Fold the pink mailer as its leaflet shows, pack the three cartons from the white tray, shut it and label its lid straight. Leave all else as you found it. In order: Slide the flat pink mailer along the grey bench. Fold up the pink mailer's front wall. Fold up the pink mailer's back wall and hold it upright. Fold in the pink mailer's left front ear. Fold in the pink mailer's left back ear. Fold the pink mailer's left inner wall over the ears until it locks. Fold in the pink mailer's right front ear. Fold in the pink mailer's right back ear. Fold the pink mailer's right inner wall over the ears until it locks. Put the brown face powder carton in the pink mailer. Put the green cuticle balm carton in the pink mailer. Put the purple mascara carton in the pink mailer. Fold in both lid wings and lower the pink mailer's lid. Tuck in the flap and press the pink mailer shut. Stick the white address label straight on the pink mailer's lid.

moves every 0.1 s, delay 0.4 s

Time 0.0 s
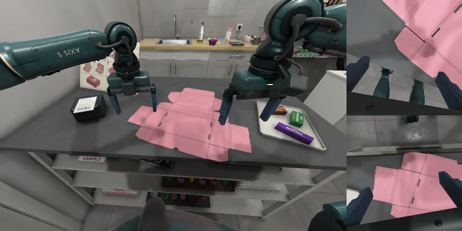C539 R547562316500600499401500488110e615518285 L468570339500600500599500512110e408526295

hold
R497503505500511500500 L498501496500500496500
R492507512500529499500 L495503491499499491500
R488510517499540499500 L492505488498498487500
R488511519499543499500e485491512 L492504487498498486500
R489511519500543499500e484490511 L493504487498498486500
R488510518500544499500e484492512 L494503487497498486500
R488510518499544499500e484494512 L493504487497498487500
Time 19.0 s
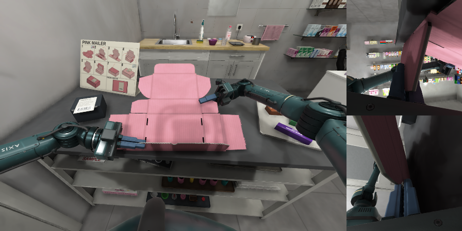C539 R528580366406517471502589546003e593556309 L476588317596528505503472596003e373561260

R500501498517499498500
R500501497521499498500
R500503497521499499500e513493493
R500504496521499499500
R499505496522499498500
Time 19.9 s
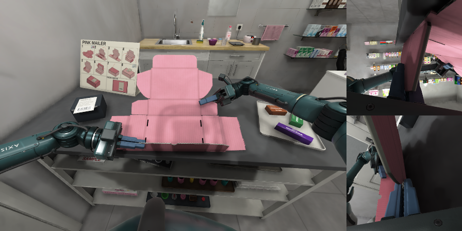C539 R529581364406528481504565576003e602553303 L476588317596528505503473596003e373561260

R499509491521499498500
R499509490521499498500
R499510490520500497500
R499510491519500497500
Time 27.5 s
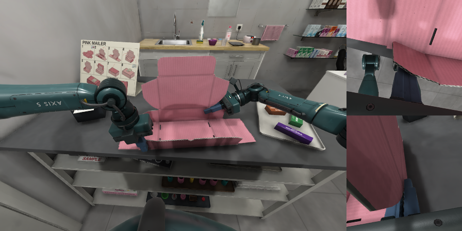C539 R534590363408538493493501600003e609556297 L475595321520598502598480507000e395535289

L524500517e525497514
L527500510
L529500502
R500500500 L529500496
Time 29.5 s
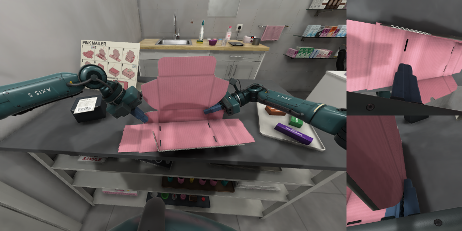C539 R534590363408538492492501600003e609556297 L470586345558580512580441506000e387545283

L521508534
L538504515
L530501493502499501500
L514500476503498502500
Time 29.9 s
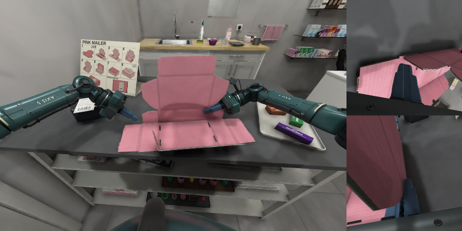C539 R534590363408538492492501600003e609556297 L461594360571570506570429506000e393555287

L506500470507494506500e471488479
L511500472510490509500
L517500476511490513500
L522501480510492516500
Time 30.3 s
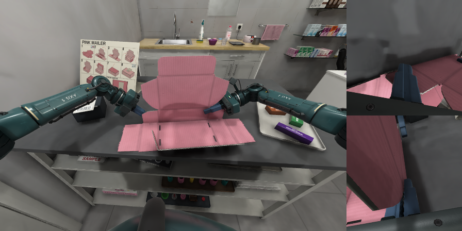C539 R534590363408538492492501600003e609556297 L471595359570571508571430506000e396555289

L526502487508494518500
L528502494507495518500
L528501502507496518500
L527501509506496518500
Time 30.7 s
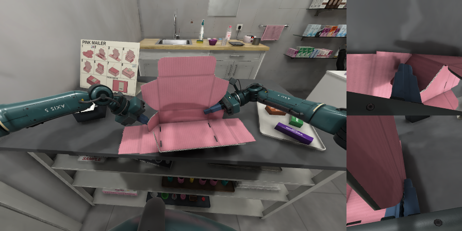C539 R534590363408538491491501600003e608556298 L478595349553580529582443506000e391545286

L525500518506497517500
L520500522505498514500
L512499515503499508500
hold
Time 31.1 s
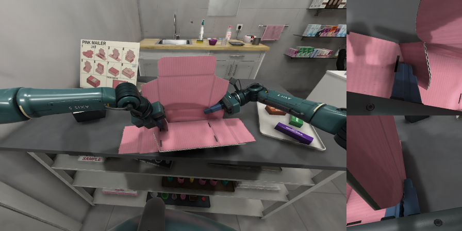C539 R535590363408538492492501600003e609556297 L490596349527587540594467507000e407536297

hold
L499500501
L499498500
L495486495500500498500
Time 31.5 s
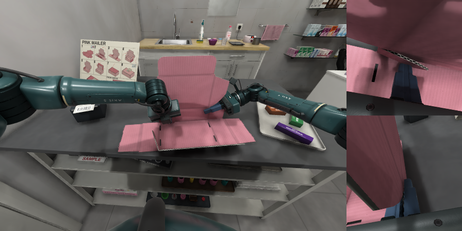C539 R534590363408538492492501600003e609556297 L496596355515588545598480508000e420534301

L491472489501500497500
L489465486501500496500
L487466485500500498540e480481487
L472478482500500504540e477481484
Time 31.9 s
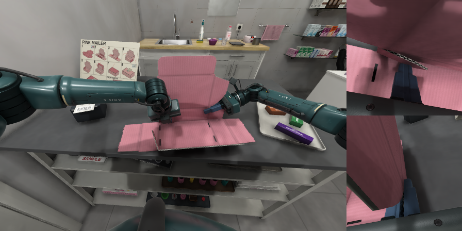C539 R534590363408538492492501600003e609556297 L495593354516588545597479508000e418533301

L457491478501500510540
L449499478501499512540
L447502480502499511535
L446507485502500509500
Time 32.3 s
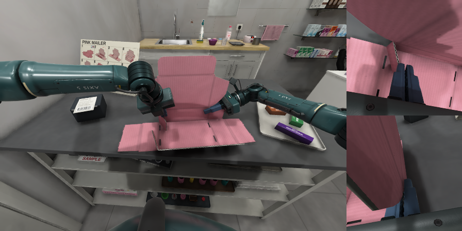C539 R534590363408538492492501600003e609556297 L487580347517587546597478508011e408525295

L446511490502500506500
L447513492502500504500
L447513492502500504500e467510465
L447513492502499504500e468512462
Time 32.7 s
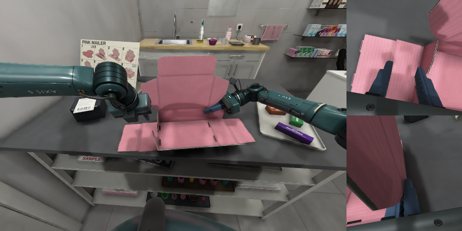C539 R534590363408538492492501600003e609556297 L464580339503587549599493508047e394523285

L451512493502499503500e473513463
L470508495501500502500
L490502499
hold
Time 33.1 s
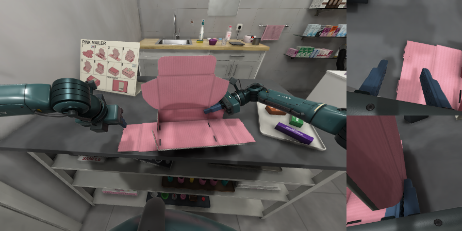C539 R534590363408538492492501600003e609556297 L441586336498585552600498508055e378528269

hold
hold
hold
L502512500
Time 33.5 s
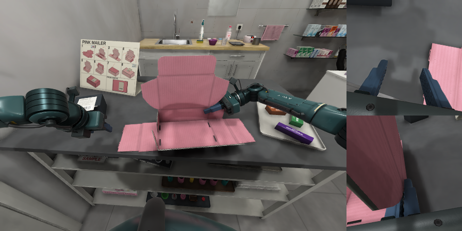C539 R534590363408538492492501600003e609556297 L433588334496585553600500508055e374530263

L504524500
L504527501
L504523501500499500500
L503519500
L502515500
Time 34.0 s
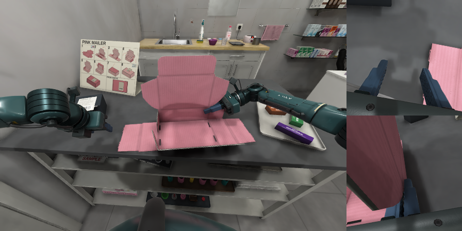C539 R534590363408538492492501600003e609556297 L434591335496585553600500508055e375532265

L501509500
hold
hold
R501500501500500504500 L499496500
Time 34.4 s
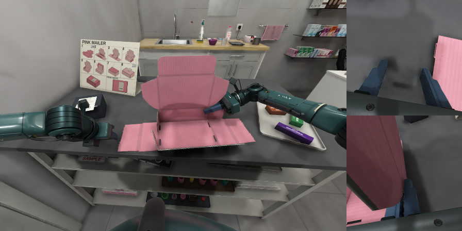C539 R534590363408538492492501600003e609556297 L435601335495585553600500509055e376535268

R503499501500500506500 L499488500
R504499501500500507500 L501491501
R504498500500500507500 L505502500
R502499500500500505500 L509506501
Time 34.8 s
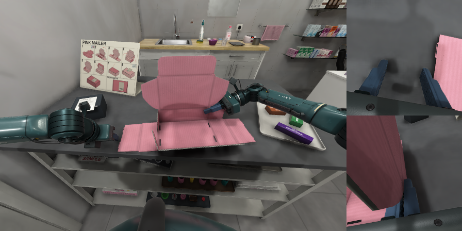C539 R534590363408538492492501600003e609557297 L435601335495584553600500509055e376535268

L512501501e508494511
R500501500 L512495501e508493510
L512492501
L511490501
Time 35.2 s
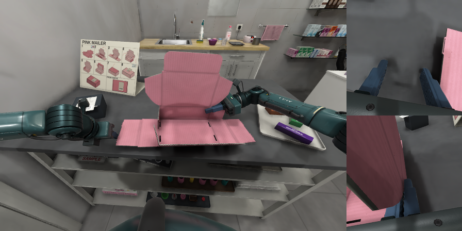C539 R536589363405529492492501600003e609559297 L436599335495585553600500509055e377535269

L512488502
R493499498500500501500 L516488502
R492499498500500499500 L519489502
R492499498500499498500 L521490502
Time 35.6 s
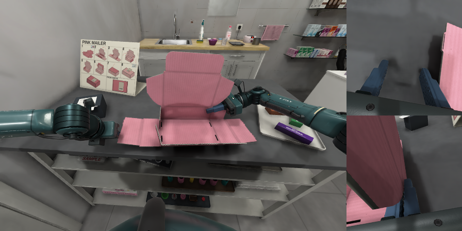C539 R537590363405531492492501600003e609558296 L441597335495585553600500509053e379532272

R493500499500499497500 L520490501499499500526
R495500499501500498500 L514492497495494494500
R497500499 L508493491492488489500
L505493488490485486500
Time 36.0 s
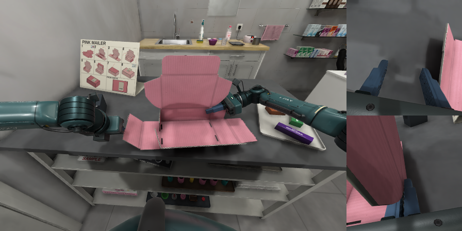C539 R536590363407535493493501600003e609557297 L447592336496585553600500508054e383530277

L506493488489484485532
R499501500500500499500 L511491487487481486500
L517489487485478486500e507494506
L520487487484477486500e508493507
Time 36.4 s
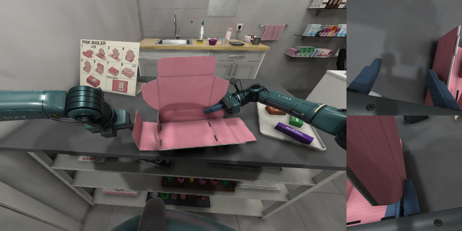C539 R535590363407537492492501600003e609557297 L452589333500589545597490521080e385529278

R500500500 L521487487485477486500e507495506
L526489490486477487500
L531491493488477489500
L534492494489477490500
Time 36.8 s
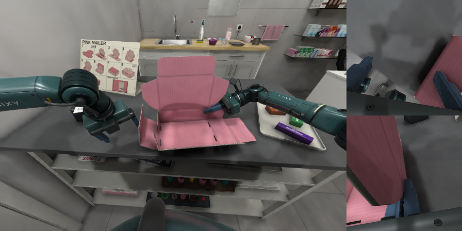C539 R534590363408537492492501600003e609557297 L458584328509596527583477552109e386527279

L534493494490477491500
L533497496493479492500
L531501499498480493500
L530503500500481494500
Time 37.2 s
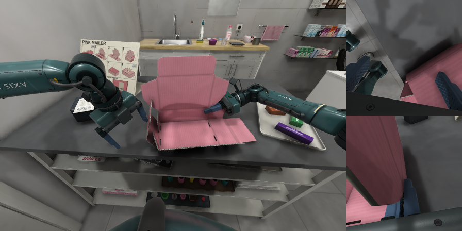C539 R534590363408537492492501600003e609557297 L470580323520597513555478581110e392526284

L528504500501482495500e517492509
L520506501506487496500
L512508503512493498500
L508510503515495498500
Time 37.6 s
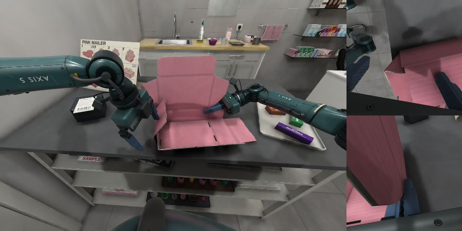C539 R534590363408537492492501600003e609557297 L484579322527595513524480595110e399524289

L507509503515496499500
L505506501509498499500
hold
hold
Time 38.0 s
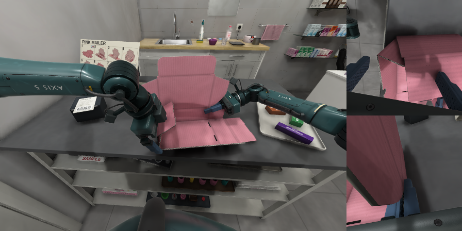C539 R535590363408537492492501600003e609557297 L491581323528591529506468595110e403521291

hold
L502500503500500501460
L503499506501500501460
R499500499502500500500 L504499508502500500460
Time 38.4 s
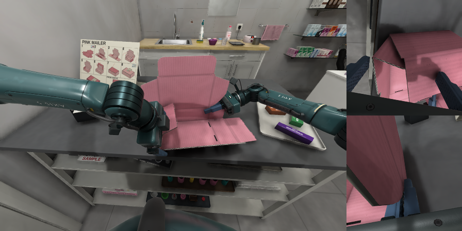C539 R535590363408537492492501600003e609557297 L493583323528587541502457590110e404521292

L504500508503500500460
R499501499502501499500 L503499508503499501468
L503499508502499501500
R499501500502500499500 L504499508502500500500
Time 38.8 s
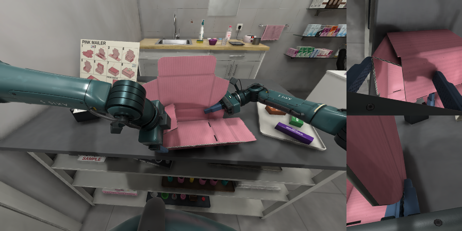C539 R535590363407537492492500600003e609557297 L494583325528586543501455589090e406521292

L504500507501500500487
L503504506497503503500
L502509505492506505500
R497500498500499500500 L502512504489508506500
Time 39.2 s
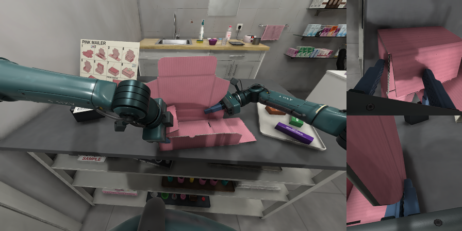C539 R535590363407537493492498600003e609557296 L496582328527584546501452588060e408521293

R497500498 L501513503488508507497
L498514503488506507500
L495516503488504507500
L493517502488503507500e510506506
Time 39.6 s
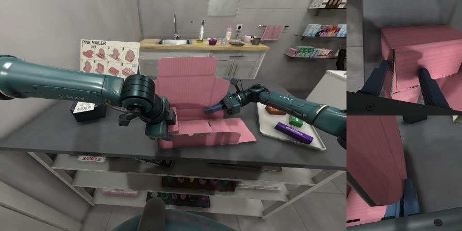C539 R535590363408538494493498600003e610557296 L497584330524590536510461591051e411521295

L493514500489504507527
L491510498493508507500
L490506496497513506500
L490503494499516505500
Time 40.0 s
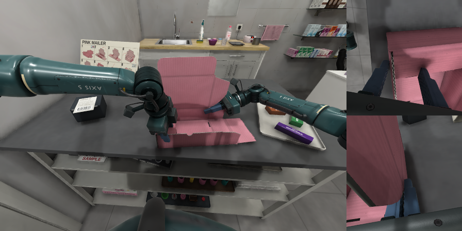C539 R535590363408538495494498600003e610557296 L495589329516597518519479596049e416523298

L490502493498517505504
L491501497497520505500
L492500502496524504500
L493500505496525504500
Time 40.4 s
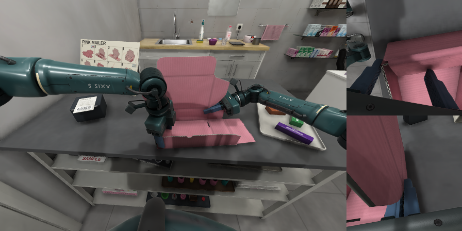C539 R534590362407537494493498600003e610557296 L492591328510599509537487592076e417524298

L493499505496525504500
L493499505496525504500
L493500505496525504474
L497501507493527501500
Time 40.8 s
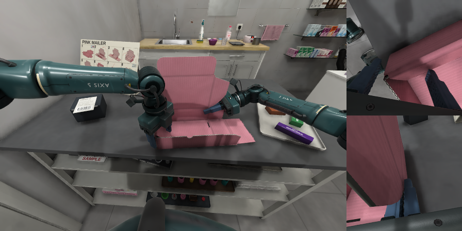C539 R534590362407537494493498600003e610557296 L489591328506600502566494575074e417526299

L501502507490528498500
L503502508489528496500
L503502507490526496500e516508506
L502502505494517497500e512503504
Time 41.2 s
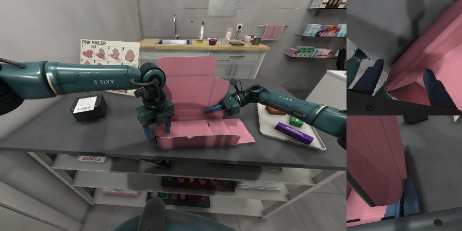C539 R534590362407537494493498600003e610557296 L486591330501600494590502543057e419529300

Le503502501
hold
hold
L499502500494499503486
